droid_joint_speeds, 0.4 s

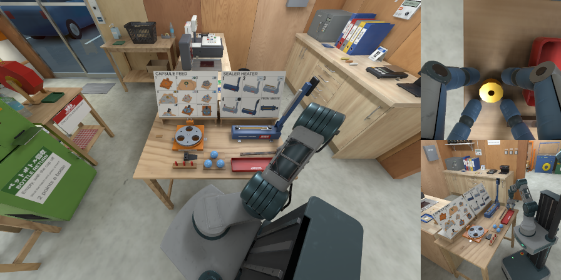R joints 131 -36 40 97 0 43 -94, -89 -541 19, 0 0 -100, 100 -3 0, 46, tips 0 -33 157, 32 0 158, 0 32 158, -32 0 157. Torso joints 577. Base. Head -52 50. Camera -12 102 745, 40 -50 -77, -78 -62 0

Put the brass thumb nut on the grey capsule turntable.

[0.00, 0.00, 0.00, 0.00, 0.00, 0.00, 0.00, 0.79, 0.000, 0.015, 0.000, -0.017, 0.000, 0.000, 0.000, -0.018, 0.000, 0.013, 0.000, 0.000, 0.000, 0.000, 0.000, 0.000, 0.00, 0.00]
